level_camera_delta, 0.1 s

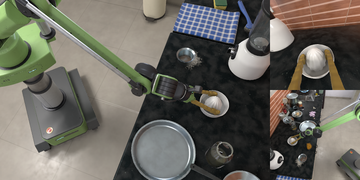R 297 892 419, 85 52 -4, -5 0 -100, 71. Camera 1768, -5 87 48, 100 6 0

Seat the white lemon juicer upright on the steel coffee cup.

R500500500500500500483
